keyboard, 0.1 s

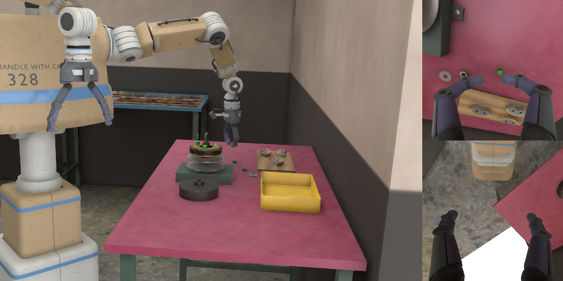R -306 233 1112, 0 100 0, 76 0 65, 126, tips 0 -74 146, 0 74 147. L 89 439 1743, 2 100 1, -29 0 96, 28, tips 0 22 130, 0 -22 131. Base. Camera 513, 1 23 97, 100 -3 0

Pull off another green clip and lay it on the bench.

L> a14 r16 s17 e6
